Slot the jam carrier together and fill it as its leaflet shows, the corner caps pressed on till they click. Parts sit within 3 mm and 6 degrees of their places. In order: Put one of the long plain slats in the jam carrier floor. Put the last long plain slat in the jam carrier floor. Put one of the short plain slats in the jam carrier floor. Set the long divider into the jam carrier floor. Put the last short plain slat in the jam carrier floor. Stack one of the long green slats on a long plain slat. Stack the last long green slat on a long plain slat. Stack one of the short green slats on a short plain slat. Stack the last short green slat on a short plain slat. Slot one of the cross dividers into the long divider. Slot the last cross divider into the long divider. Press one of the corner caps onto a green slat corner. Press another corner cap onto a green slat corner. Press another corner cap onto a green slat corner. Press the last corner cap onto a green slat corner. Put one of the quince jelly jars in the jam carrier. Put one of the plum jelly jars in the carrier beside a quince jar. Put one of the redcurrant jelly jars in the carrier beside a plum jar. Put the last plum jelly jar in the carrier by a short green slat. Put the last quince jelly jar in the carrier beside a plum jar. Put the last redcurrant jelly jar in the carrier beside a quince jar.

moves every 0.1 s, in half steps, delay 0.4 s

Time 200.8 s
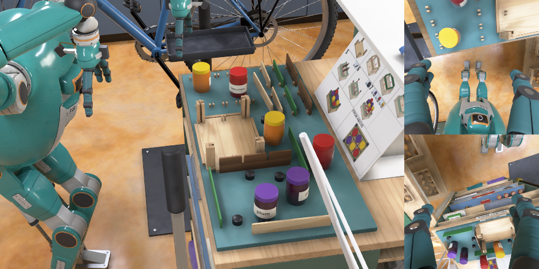C538 R431699550501600500512500599126t500425646i512574647m488574647e370658509 L481708629500600499489499401126t500575645i512426647m488426647e450664696

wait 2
R502500498500498500500
R503498493502496500500
R503498487503492497500e492508492
R502500483505488497500e490510490
R504500481505484495500e489514486
R507500476507482494500e490518484
R508500473507478494500e490522484
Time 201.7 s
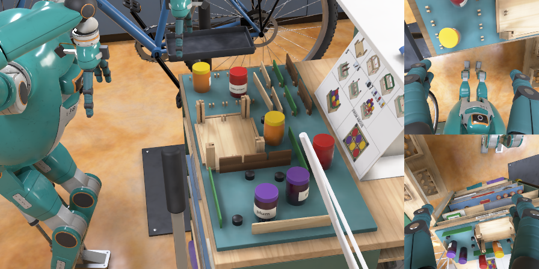C538 R431699548501600501508499600126t500425646i512574647m488574647e370659508 L481708630500600499489499401126t500575645i512426647m488426647e450664696

R510502471508474492500e492526481
R511504469510470491500e491528479
R513506468510468491500e495530479
R516512470508464490500e499534478
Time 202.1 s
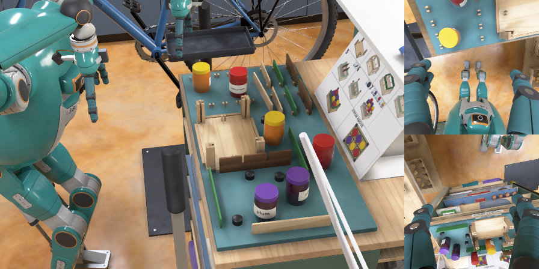C538 R432699544505600507494493600126t500425646i512574647m488574647e367663505 L481708629500600499489499401126t500575645i512426647m488426647e450664696

R518516471508460488500e503536479
R521518475509454488500e507538478
R524520478509450486500
R527522484507448486500
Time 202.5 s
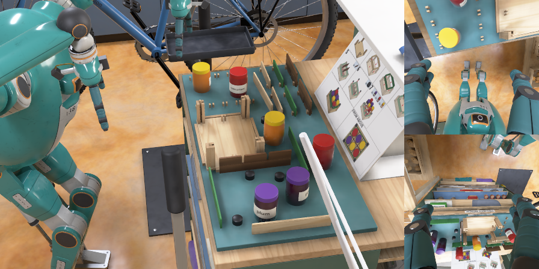C538 R435701537509598516469487594126t500425646i512574647m488574647e366670500 L481708629500600499489499401126t500575645i512426647m488426647e450664696

R531526491507446484500
R534530496505442485500e532536489
R536528504504438483500e542538488
R542528513501430479500e552534492
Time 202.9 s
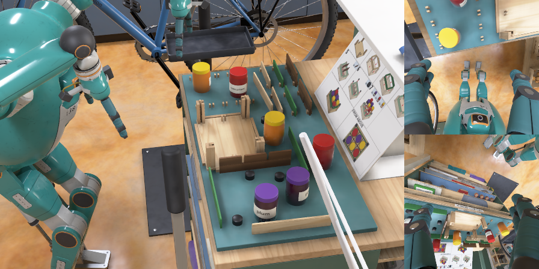C538 R441705532511596527436486575126t500425646i512574647m488574647e370679495 L481708629500600499489499401126t500575645i512426647m488426647e450664696

R543528519500432482500e551522499
R542524523498432482500e554514504
R541522528496432481500e553506508
R540520532494432481500e554502512
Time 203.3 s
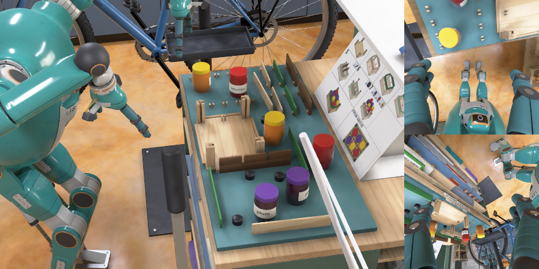C538 R448711533509593535408494538126t500425646i512574647m488574647e378686493 L481708629500600499489499401126t500575645i512426647m488426647e450664696

R539516534494432481500e555496516
R536512533492434483500e552490519
R534508531490436484500e546480522
R531506530488438484500e545476525
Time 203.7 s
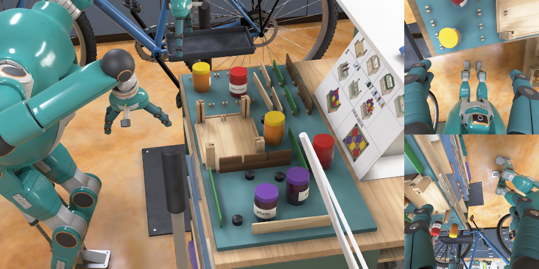C538 R457716539503594535401508488126t500425646i512574647m488574647e390688495 L481708629500600500489500401126t500575645i512426647m488426647e450664696

R527502529486440485500e543474527
R524500525485444487500e535470527
R523498519485448489500e531468528
R520492516486452491500e527466529
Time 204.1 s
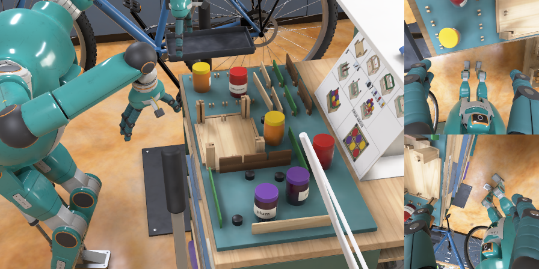C538 R465718546499596528420516442126t500425646i512574647m488574647e401685499 L481708630500600499489500401126t500575645i512426647m488426647e450664696

R517492512486456491500e520468526
R517492511486462493500e516472523
R514490507487466495500e513474522
R511490504487470497500e509474521
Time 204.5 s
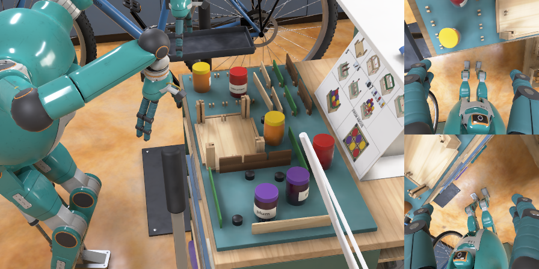C538 R470717550497599516451513414126t500425646i512574647m488574647e408678506 L481708629500600499489499401126t500575645i512426647m488426647e450664696

R509490502489476496500e506476517
R507492503491482496500e503480514
R504494501493486497500e502486510
R502498500496490499500
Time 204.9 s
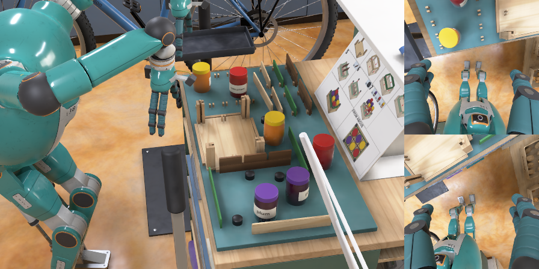C538 R473715551498600506477505403126t500425646i512574647m488574647e411672511 L481708629500600499489499401126t500575645i512426647m488426647e450664696

R502496500
hold
hold
hold
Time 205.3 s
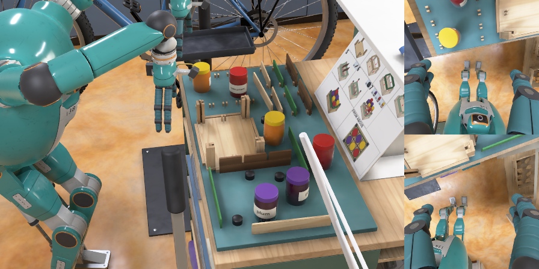C538 R474714552500600500488500401126t500425646i512574647m488574647e412669513 L481708630500600499489499401126t500575645i512426647m488426647e450664696

B501499500
B503496502
B507492504
B511488506
B515483508
B519479511
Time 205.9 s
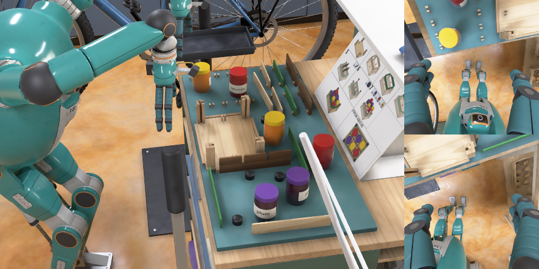C538 R474714552500600500488500401126t500425646i512574647m488574647e412669513 L481708629500600499489499401126t500575645i512426647m488426647e451664696

B523476513
B526472514
B528469515
B530468517
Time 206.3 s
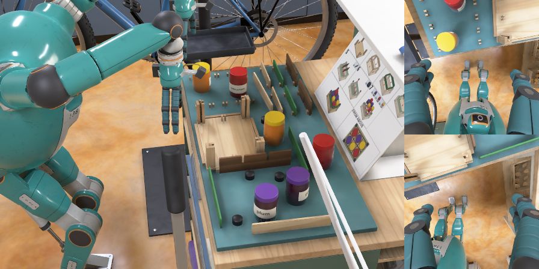C538 R481714548500600500490500400126t500425646i512574647m488574647e421669506 L486708626500600499491499400126t500575645i512426647m488426647e455664690

B532466518
B533464518
B533464518
B534463519
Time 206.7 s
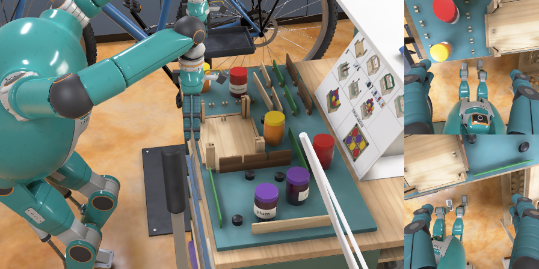C538 R495714539500600500495500400126t500425646i512574647m488574647e437669495 L496708618500600499496499400126t500575645i512426647m488426647e462664681

B534463519
B534464519
B533465518
R500500502 B531467517
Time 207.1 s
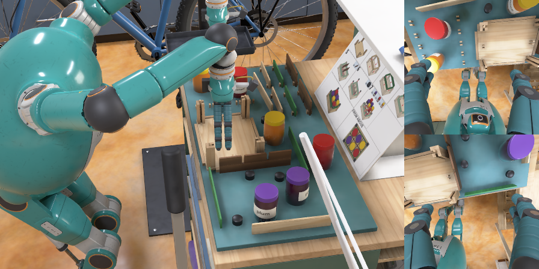C538 R510714531500600500500500400126t500425646i512574647m488574647e453669486 L508708609500600499501499400126t500575645i512426647m488426647e470664672

B528469516
B525472514
B523475513
B520478511
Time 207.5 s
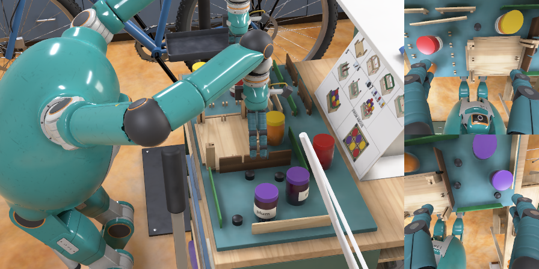C538 R531714522500600500506500400126t500425646i512574647m488574647e479669472 L524708600500600499507499400126t500575645i512426647m488426647e483664659

B516482509
B512487507
B508491505
B505495502
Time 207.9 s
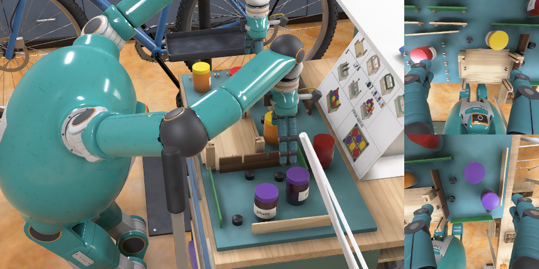C538 R545714517500600500510500401126t500425646i512574647m488574647e494669465 L535708594500600499511499401126t500575645i512426647m488426647e491664652

hold
hold
hold
hold
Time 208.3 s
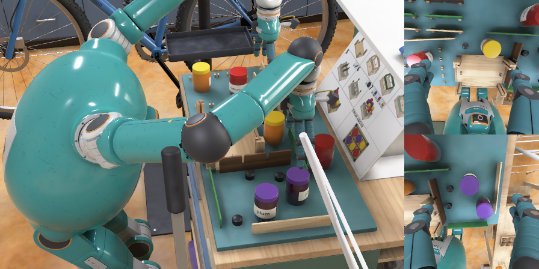C538 R552714514500600500512500401126t500425646i512574647m488574647e500669462 L540708592500600499513499401126t500575645i512426647m488426647e494664649

hold
hold
hold
hold
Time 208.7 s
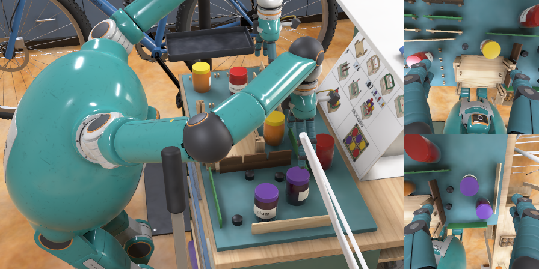C538 R551714515500600500512500401126t500425646i512574647m488574647e500669462 L540708592500600499513499401126t500575645i512426647m488426647e494664649

E504493
E515474
E525456
E527453
E519467
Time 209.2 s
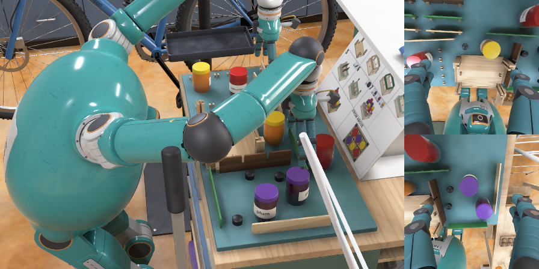C538 R552714514500600500512500401126t500425646i512574647m488574647e500669462 L540708592500600499513499401126t500575645i512426647m488426647e494664649

hold
hold
hold
hold
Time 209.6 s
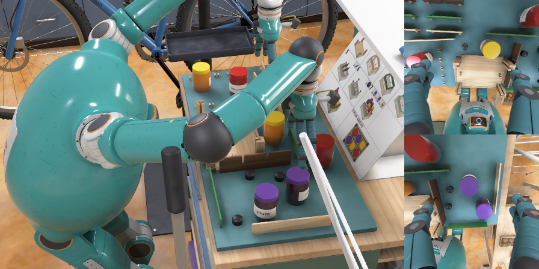C538 R552714514500600500512500401126t500425646i512574647m488574647e500669462 L540708592500600499513499401126t500575645i512426647m488426647e494664649

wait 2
R501500494t500506500i500494500m500494500 L499500504502496500500t500494500i500506500m500506500
R504500486498500500500t500512500i500488500m500488500 L501500508502490500500t500488500i500512500m500512500
R505500480 L502500512504482501500t500488500i500512500m500512500
R505502476498500500500t500510499i500490499m500490499 L502500518506476501500t500490500i500511500m500511500
R508506467496500499500t500507500i500489500m500489500 L501500524506470503500t500493500i500511500m500511500
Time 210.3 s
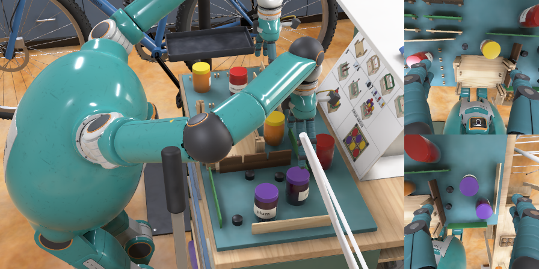C538 R552714514500600500512500401126t500425646i512574647m488574647e500669462 L540708592500600500513500401126t500575645i512426647m488426647e494664649

R509510459494502499500t500506500i500489500m500489500 L502500531508464503500t500495500i500511500m500511500
R510514455494502499500t500505500i500488500m500488500 L503500537510458503500t500495500i500511500m500511500
R512518453494500499500t500506500i500489500m500489500 L503500541509454505500t500494500i500511500m500511500
R512526455494500499500t500507500i500488500m500488500 L502500545509454505500t500493500i500511500m500511500
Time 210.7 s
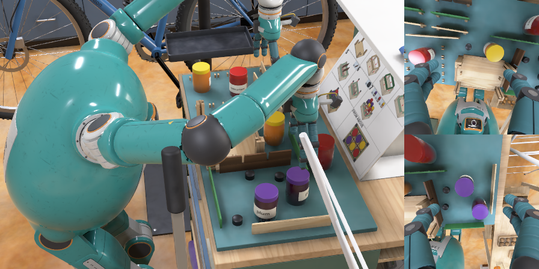C538 R553714510500600499512499401104t500439646i512560647m488560647e499670460 L540708595499600503528503404103t500561646i512440647m488440647e493663650

R509532461494502499500t500508500i500488500m500488500 L504500547509452507500t500492500i500511500m500511500
R506538467t500509500i500488500m500488500 L504506549509452509500t500491500i500512500m500512500
R506542473496500499500t500509500i500488500m500488500 L504514547509452509500t500491500i500512500m500512500e497502508
R505546480t500509500i500488500m500488500 L504522547507452509500t500491500i500512500m500512500
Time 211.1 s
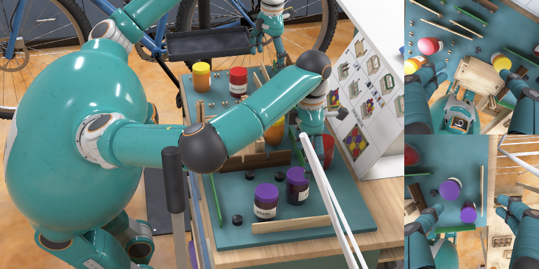C538 R555718500501600494512494401083t500445646i512546647m488546647e497672456 L540708604494599508557510418084t500555646i512454647m488454647e492662651

R504548488t500509500i500488500m500488500e497506494 L504530549507452509500t500491500i500512500m500512500
R503546494t500511500i500495500m500495500e501508496 L503546551505452509500t500489500i500513500m500513500
R500542498t500512500i500495500m500495500e501508496 L504556549505452509500t500488500i500513500m500513500
R500540500t500512500e503512496 L504570547503452510500t500488500i500506500m500506500
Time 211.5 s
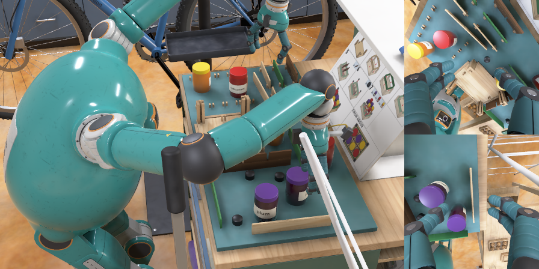C538 R557726493501600491511491401060t500456646i512533647m488533647e496676453 L541710614484598510581519445060t500545646i512467647m488467647e492663654

R500534500t500502500i500498500m500498500 L504576543503454510500t500487499i500506499m500506499
R498528500t500508498i500492498m500492498 L503576541501458510500t500486499
R500518500t500504500i500499500m500499500 L502566534501462508500t500497499i500504499m500504499
R500514500t500508498i500495499m500495499 L502556529499468508500t500490496i500511497m500511497
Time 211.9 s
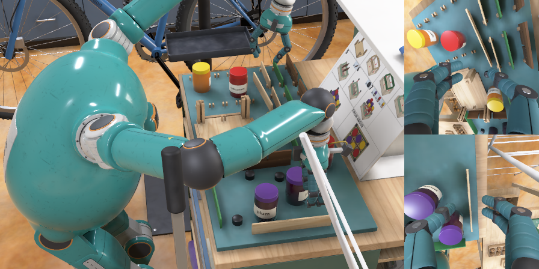C538 R557736491501600491511491401039t500468646i512524647m488524647e497677453 L542720625474596506594527478034t500532646i512481647m488481647e493669659

R500512500t500514496i500492497m500492497 L501546522499474506500t500496500i500501500m500501500
Rt500501500i500502500m500502500 L502536516499480504500t500490497i500505498m500505498
R500502500 L500522512500488502500t500502502i500496502m500496502
L499510506500494500500t500499500i500501500m500501500
